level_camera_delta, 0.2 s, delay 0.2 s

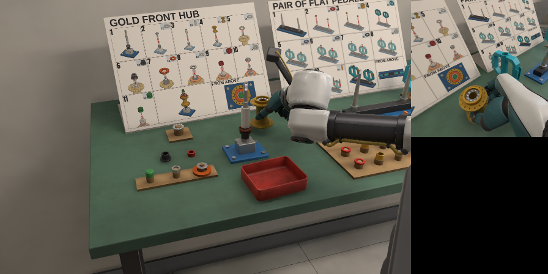R 129 411 830, -58 71 41, 58 0 81, 12, tips 15 28 124, 15 65 125, 7 45 63, -10 43 56, -22 42 51. Base. Camera 458, -2 50 87, 100 4 0

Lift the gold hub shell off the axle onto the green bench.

R500513500500500500488t502515496i502485496m500500500r500500500l500500500 B500500500
